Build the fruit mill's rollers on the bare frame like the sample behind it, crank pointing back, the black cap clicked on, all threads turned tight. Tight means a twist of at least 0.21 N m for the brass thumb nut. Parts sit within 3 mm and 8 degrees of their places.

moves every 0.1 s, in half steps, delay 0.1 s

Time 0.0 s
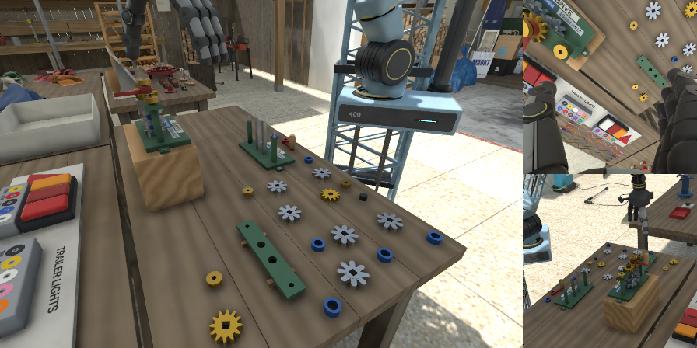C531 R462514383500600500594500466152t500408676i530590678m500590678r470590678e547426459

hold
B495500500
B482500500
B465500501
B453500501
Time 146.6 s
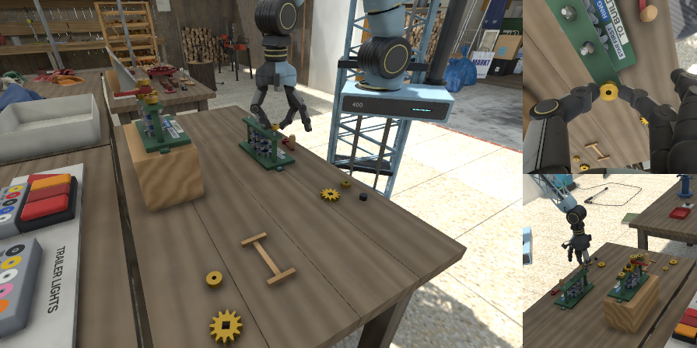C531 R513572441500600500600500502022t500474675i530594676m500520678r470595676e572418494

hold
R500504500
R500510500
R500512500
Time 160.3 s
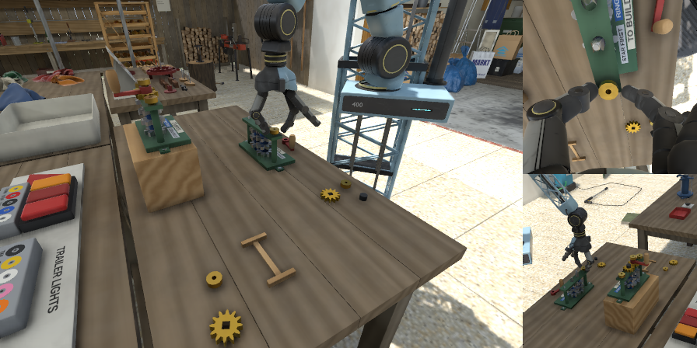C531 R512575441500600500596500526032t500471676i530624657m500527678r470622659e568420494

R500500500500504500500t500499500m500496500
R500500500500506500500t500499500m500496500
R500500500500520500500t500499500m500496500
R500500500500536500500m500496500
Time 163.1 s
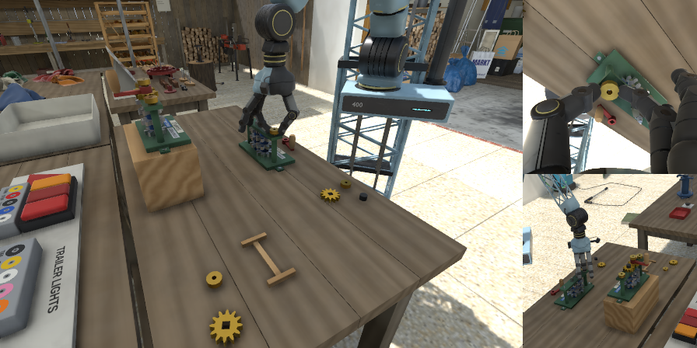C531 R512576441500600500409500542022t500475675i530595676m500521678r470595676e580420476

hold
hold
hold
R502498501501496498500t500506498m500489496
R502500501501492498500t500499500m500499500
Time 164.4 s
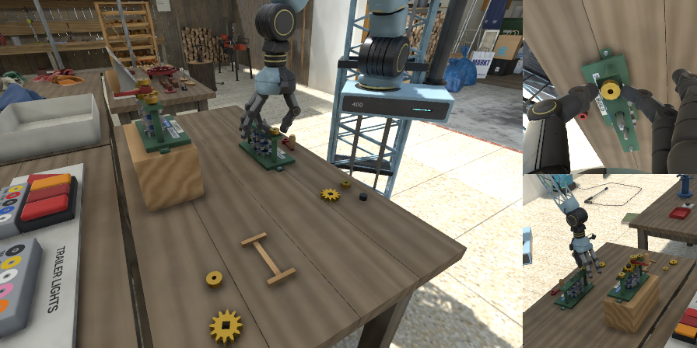C531 R512575441500600500403499474034t500470676i530599674m500527678r470599674e579419479

R500500500500408500500i500515489r500515489
R500500500500408500500i500510492r500510492
R500500500500408500500r500507494
R500500500500408500500i500505496
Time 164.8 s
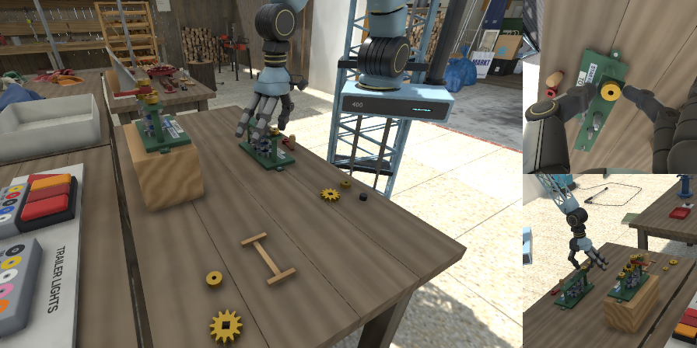C531 R512575441500600500440500420037t500469676i530620661m500529678r470621660e576419482

R500500500500408500500
R500500500500408500500
R500500500500408500500i500502498
R500500500500408500500
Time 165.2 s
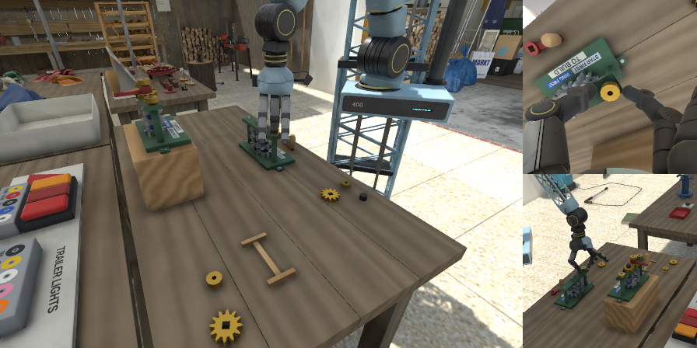C531 R512575441500600500503500400037t500469676i530623659m500529678r470624657e574419485

R500500500500408500500
R500500500501408498500i500503497
R500500500501408498500
R501500498500408500500
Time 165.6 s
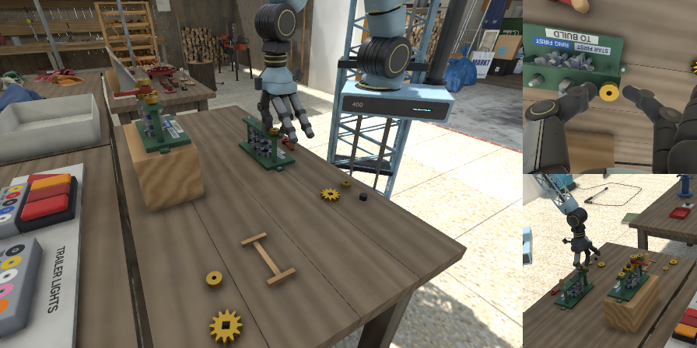C531 R512575441500600500564500423037t500469676i530623659m500529678r470624657e572419488

R501500498500408500500
R500500500500408500500
R500500500500408500500
R500500500498406499500
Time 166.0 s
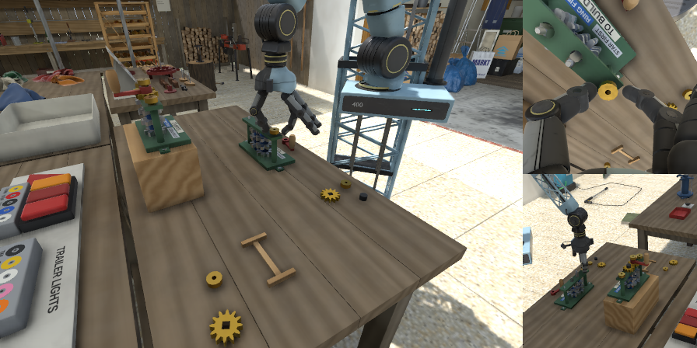C531 R512575441500600500598500479037t500469676i530623659m500529678r470624657e570419491

R501500498500428500500
R500500500500466500500
R501498498500492500500
hold
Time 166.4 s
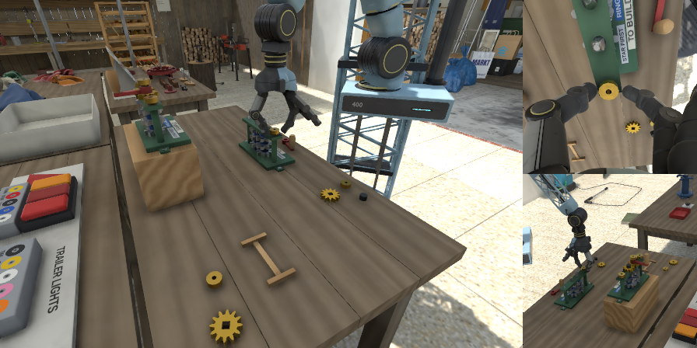C531 R512576441500600500596500528037t500469676i530622659m500529678r470624657e568420493

Ri500502498
R500500500500502500500t500504500m500497500
R500500500500504500500t500505500m500495500
R500500500500506500500t500505500
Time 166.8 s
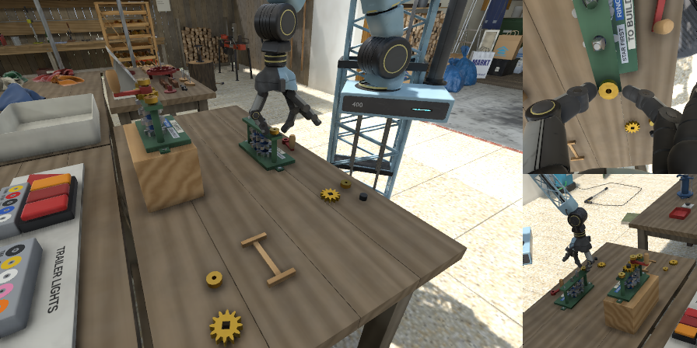C531 R512575441500600500596500528036t500469676i530622660m500529678r470624657e568420493

Rt500505500m500495500
R500500500500504500500t500499500m500495500
R500500500500506500500t500499500m500495500
R502500501500514500500m500495500
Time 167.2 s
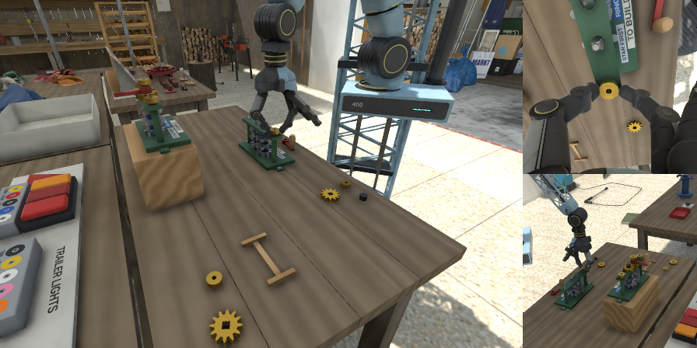C531 R512575441500600500597500525026t500473676i530621660m500523678r470624657e568420493

R500500500500528500500t500505499m500496499r500499501
R500500500500550500500t500510497i500499500m500489495r500494505
R500500500500574500500t500515495i500495504m500482492r500493506
R500500500500588500500i500493506m500481492r500492506
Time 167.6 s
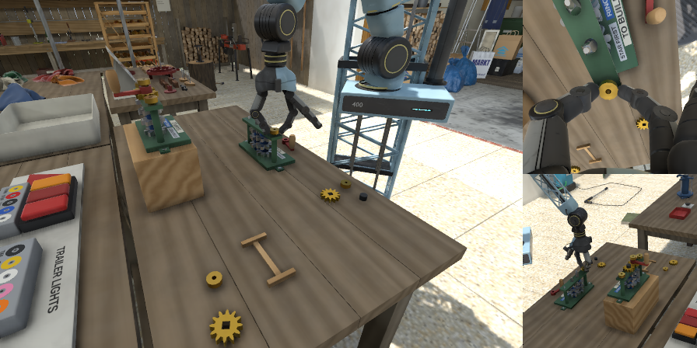C531 R512575441500600500600500504024t500473676i530620661m500520678r470623658e569419492

R499500502500592500500t500514496i500494504r500492506
R501500503500592500500i500496503r500492506
R501498503500592500500i500496503r500492505
R501498503500592500500i500494504r500492505
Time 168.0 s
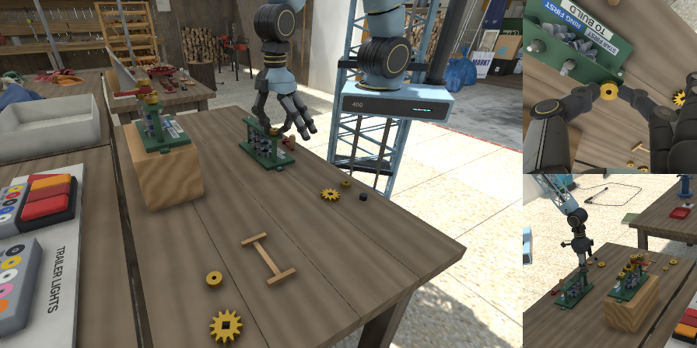C531 R512576441500600500582500443022t500475676i530611668m500520677r470613666e571419489

R501500503500592500500i500497502r500492505
R503500503500592500500m500480492r500492505
R503500503501592498500i500499500r500492505
R504500502501592498500
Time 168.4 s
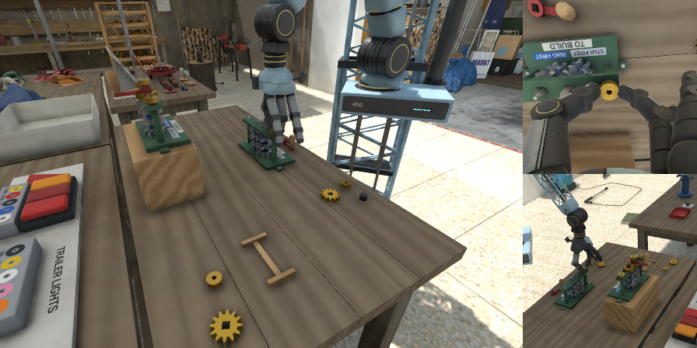C531 R512576441500600499530499405022t500475676i530607671m500521678r470603672e573419486

R504500502500592500500i500498501m500480492
R504498502502592501500i500495503r500499500
R504500502501592498500
R504500502501594498500
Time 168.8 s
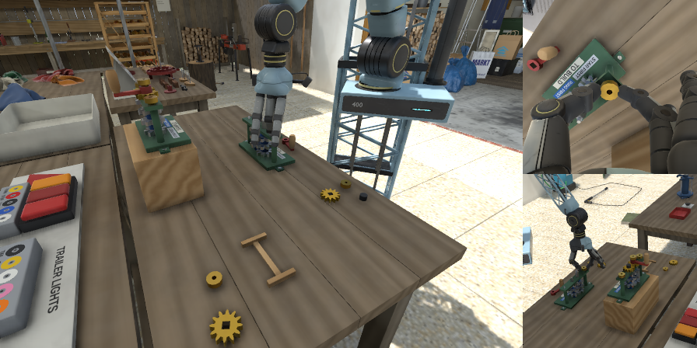C531 R512576441499600500465499406022t500476676i530604672m500521678r470598676e576419483

R504498502500592500500r500498501
R504500502500592500500
R504500502500592500500e508500493
R504500502501592498500
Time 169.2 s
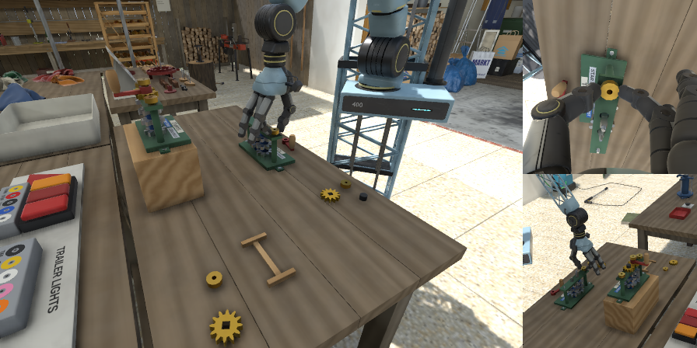C531 R512576441500600500414499448022t500476676i530601674m500521678r470596676e578419480

R504498502501592498500
R504500502500592500500
R504500502500592500500
R502498501500584500500
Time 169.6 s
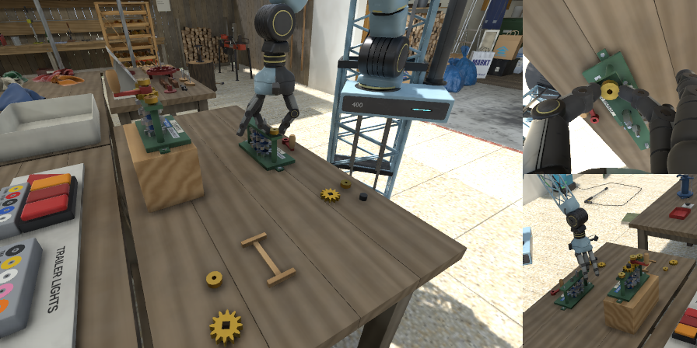C531 R512576441500600500401500512022t500476676i530601674m500521678r470596676e579419478

R502500501501552498500
hold
R502498501500502500500
hold
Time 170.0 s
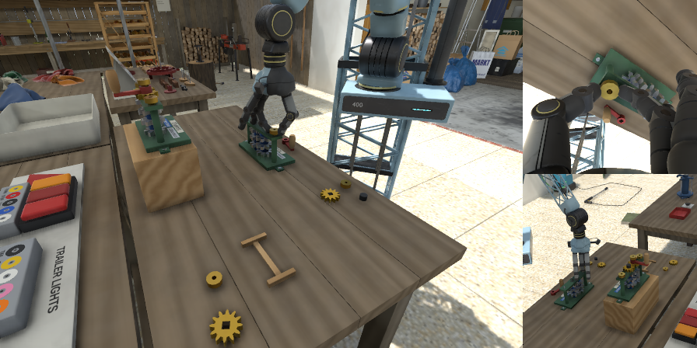C531 R512576441500600500413500550022t500476676i530601674m500521678r470596676e580420475

hold
Rt500508497m500485495r500499500
R502500501500492500500t500502499m500496499r500499500
R502500501500476500500t500499500m500501500r500501500
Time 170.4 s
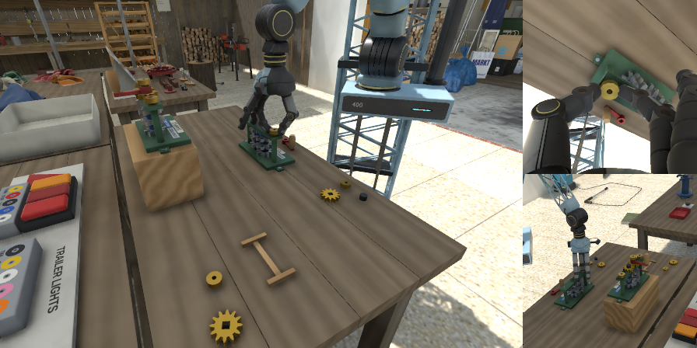C531 R512576441500600500413500550022t500476676i530601674m500521678r470595676e581420475

R502500501501456498500r500501500
R500500500501434498500t500499500
R501500498500416500500t500499500m500500499
R501498498500408500500t500496500m500502500
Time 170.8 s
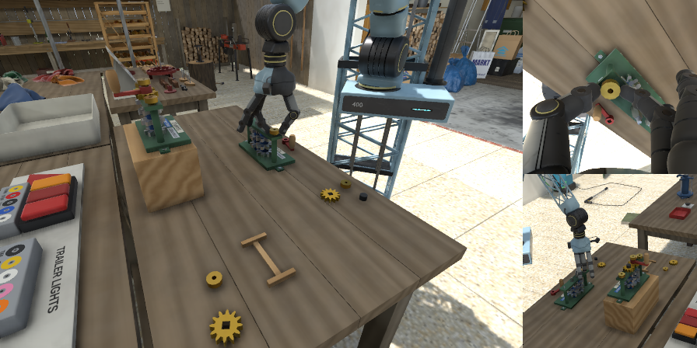C531 R512576442500600500403500523026t500474676i530601674m500524678r470596676e580420477

R500498500500408500500t500494500i500509495m500505500r500511494
R500500500500408500500t500495500i500513491m500505500r500516491
R500502500500408500500t500498500i500516489m500503500r500516490
R502500501500408500500i500510492r500515490
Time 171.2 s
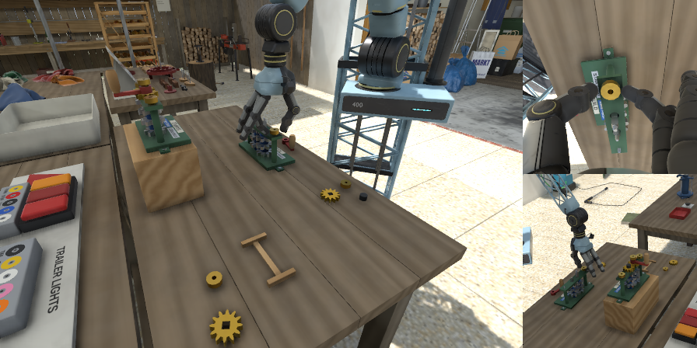C531 R512576441500600500409500458036t500469676i530610669m500529678r470605672e578419480

R500500500500408500500i500509493m500499500r500513490
R500500500500408500500r500510492
R500500500501408498500i500505496
R501500498501408498500i500505496r500504496
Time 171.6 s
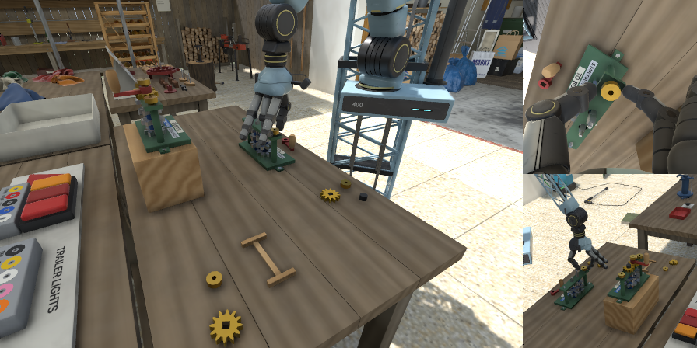C531 R512576441499600500454500411037t500469676i530618663m500529678r470621661e576419483

R500500500500408500500i500505495
R500500500500408500500r500502498
R500500500500408500500i500504496r500503497
R501500498500408500500
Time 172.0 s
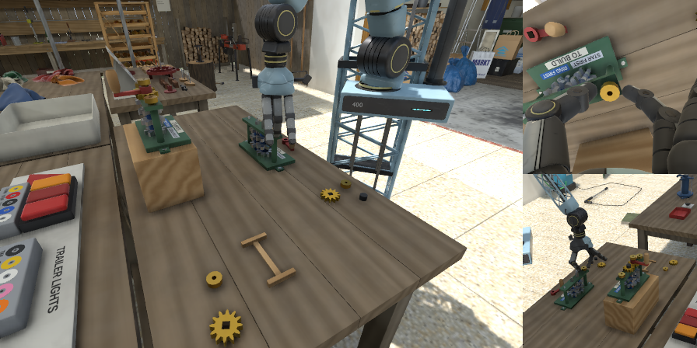C531 R512576441500600500519500402037t500469676i530620661m500529678r470621660e574419486

R500500500500408500500r500504496
R500500500500408500500
R500500500501408498500
R501500498501408498500
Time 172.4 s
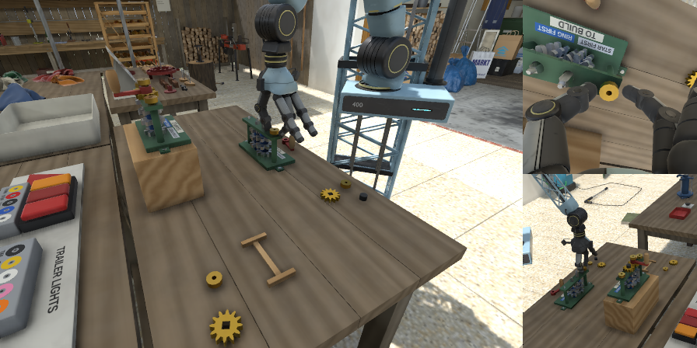C531 R512576441500600500576500435037t500469676i530621660m500529678r470621660e572419489

R500500500500408500500
R500500500498408499500i500505496
R500500500498406499500
R500500500500428500500
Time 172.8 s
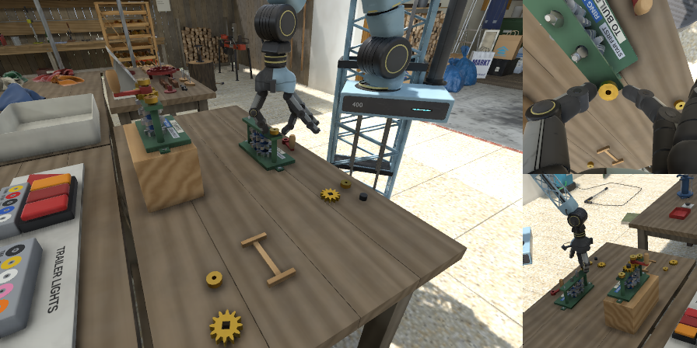C531 R512576441500600500600500496037t500469676i530622660m500529678r470621660e569420492

R500500500500466500500i500501499
hold
hold
Rm500499500r500503497
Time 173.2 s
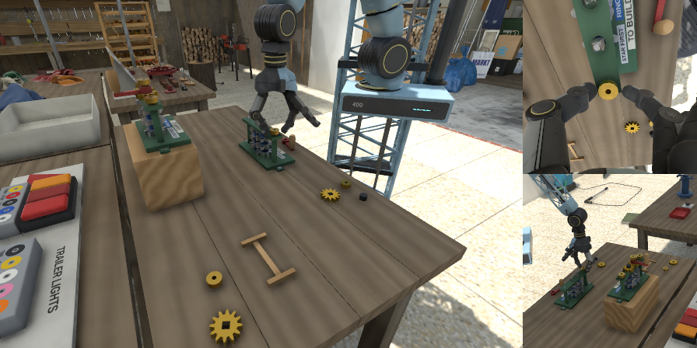C531 R512576441500600500596500528037t500469676i530625657m500529678r470621660e568420494

R500498500500502500500t500504500m500496500
R500500500500504500500t500505500m500495500
R500500500500504500500t500505500m500495500r500504496
R500500500500504500500t500505500m500495500
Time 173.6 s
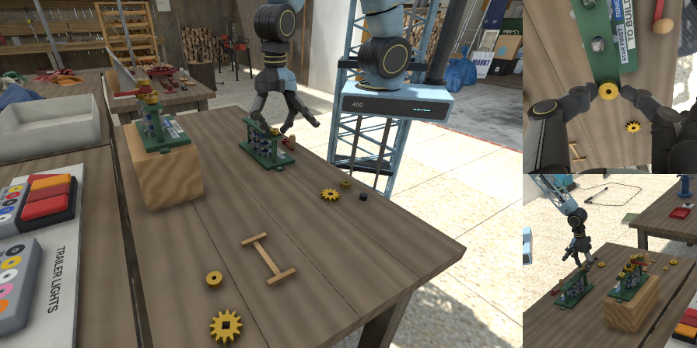C531 R512576441500600500597500526030t500472676i530625657m500525678r470620661e568420494

R500500500500506500500t500500499m500495500
R502500501500508500500t500499500m500495500
R502500501500520500500t500504499i500499501m500496499
R499500502500536500500t500510498i500496504m500489496r500502498
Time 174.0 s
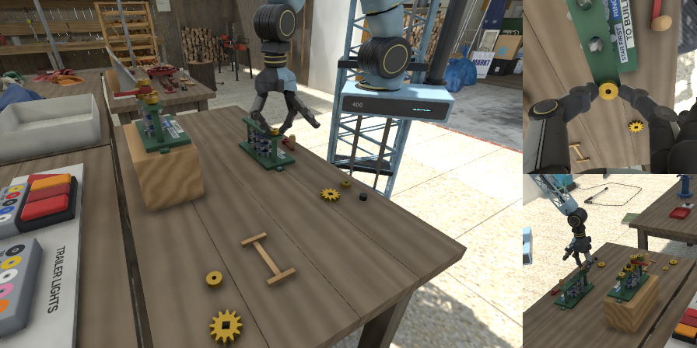C531 R512576441500600500598500521026t500472676i530625657m500521679r470620661e568420493

R499500502500560500500t500515495i500493506m500483492r500498502
R500500500500580500500t500515495i500491507m500481492r500494504
R502498501500590500500t500515495i500490507m500480492r500493505
R501498503500592500500i500494505r500493505
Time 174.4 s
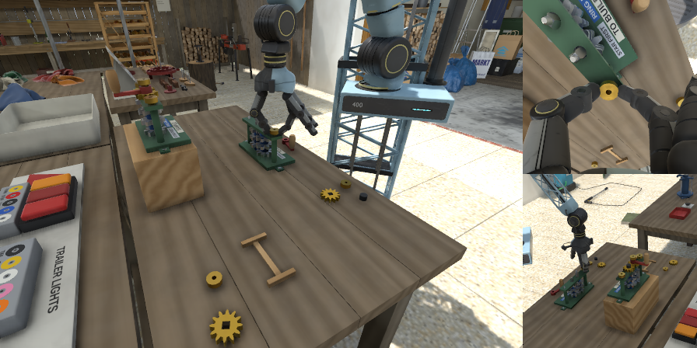C531 R512576441500600500597500475022t500474676i530614666m500520678r470615665e569420492

R501498503502594501500i500498501r500492505
R501498503502594501500r500492505
R503500503500592500500i500499501r500493504
R503498503500592500500i500494503r500493504
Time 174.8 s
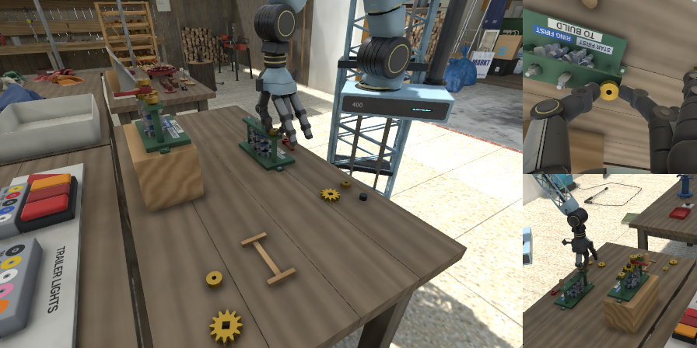C531 R512576441500600500561500421022t500475676i530609669m500520678r470606671e572419488

R503498503501594498500
R504500502501594498500i500497502r500495502
R503498503500592500500i500495502
R504498502500592500500r500497501
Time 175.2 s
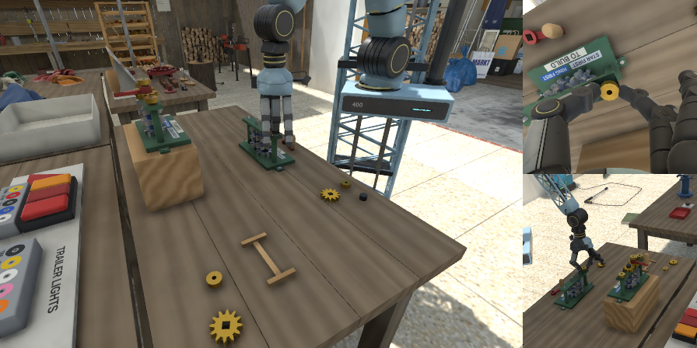C531 R512576441500600500499500400022t500475676i530604672m500521678r470599675e574419485

R504498502500594500500i500497501r500497501
R504498502501594498500i500496502m500478491r500497501
R504498502501592498500
R504500502503592499500
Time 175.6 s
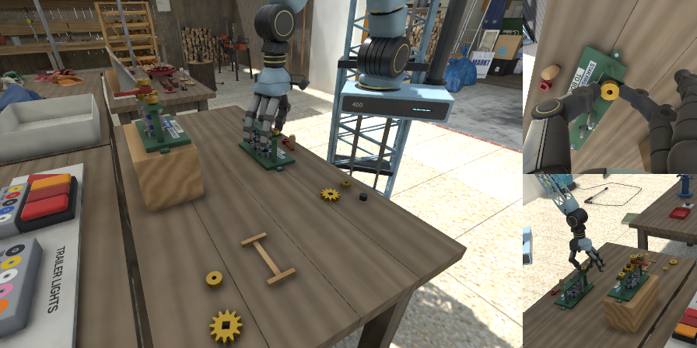C531 R512576441500600499437499422022t500476676i530597675m500521678r470595676e576419482

R504498502502592501500
R504498502500594500500
R504498502500594500500
R504498502501594498500
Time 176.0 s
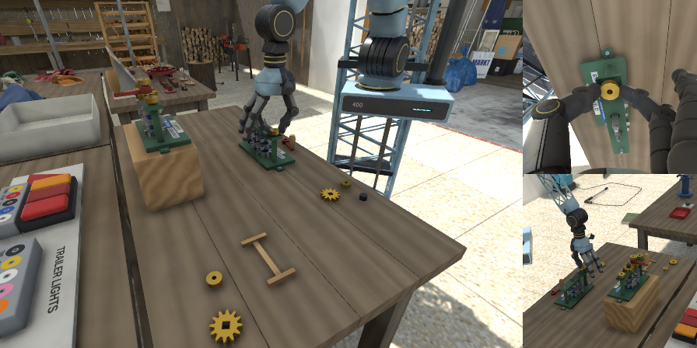C531 R512576441499600500403499478022t500476676i530596676m500522678r470595676e578419479

R504498500501594498500
R502498501500594500500
R502498501500572500500
R502498501500536500500
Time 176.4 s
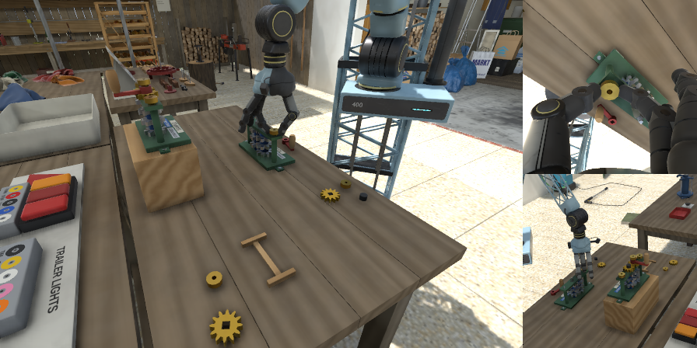C531 R512576441500600500409500542022t500476676i530596676m500521678r470595676e580420475

hold
hold
Rt500512496i500499500m500479492
R502498501500498500500t500506498m500490496
R502498501500492500500t500499500i500501500m500499500
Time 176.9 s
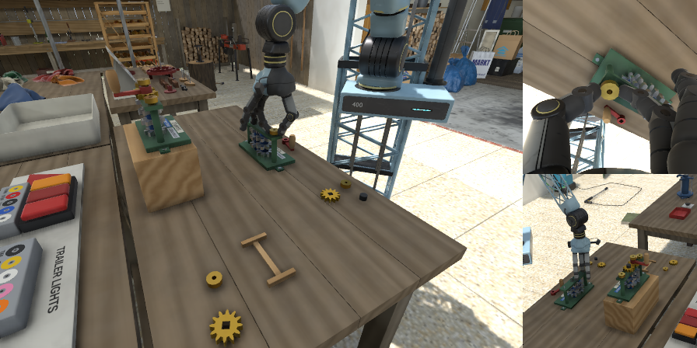C531 R512576441500600500413500550022t500476676i530595676m500521678r470595676e581420474

R502498501500476500500i500501500m500501500
R502500501501458498500t500499500
R500500500501434498500t500499500m500500499
R501500498500416500500t500498500m500501500
